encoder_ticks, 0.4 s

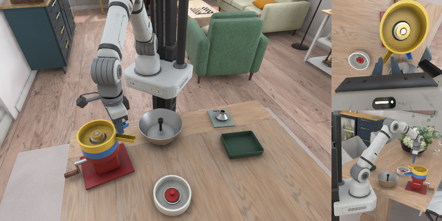R joints -22 33 84 0 63 56, 611 229 245, -1 0 -100, -55 -84 0, 22. Torso joints 485. Base. Camera 972 600 756, -67 -35 -66, -47 88 0
1793,2428,3001,2051,2768,2680,22,485,0,0,2048

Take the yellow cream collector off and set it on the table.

1896,2366,3112,2050,2723,2692,22,485,0,0,2048
